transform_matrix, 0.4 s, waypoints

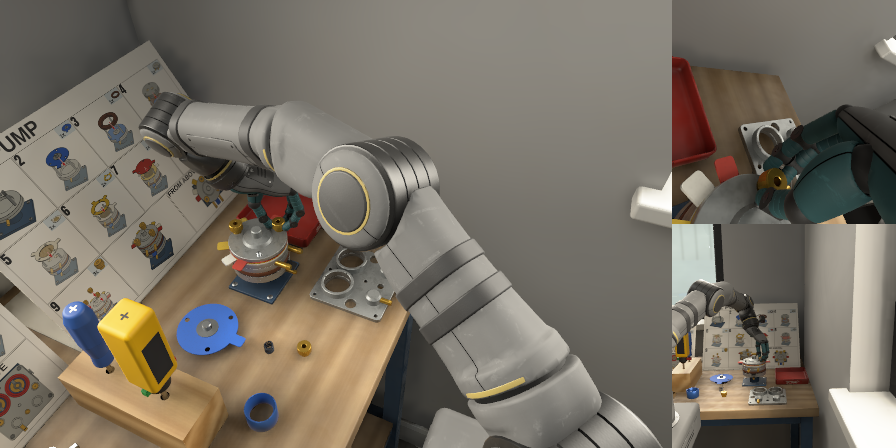R 479 -262 104, -1 0 -100, -85 -52 0, 12, tips 13 27 104, 21 52 106, 5 51 105. Base. Camera 143 204 638, 33 -64 -69, -90 -43 -3
matrix: 0.519 -0.855 -0.005 0.479 -0.855 -0.519 0.004 -0.262 -0.006 0.003 -1.000 0.104; gripper: 0.012; thumb: 0.013 0.027 0.104; index: 0.021 0.052 0.106; middle: 0.005 0.051 0.105
base: 0.000 0.000 0.000

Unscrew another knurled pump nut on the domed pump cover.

matrix: 0.993 -0.114 -0.001 0.478 -0.114 -0.993 0.002 -0.262 -0.001 -0.002 -1.000 0.105; gripper: 0.000; thumb: 0.015 0.044 0.098; index: 0.018 0.043 0.103; middle: 0.004 0.042 0.102
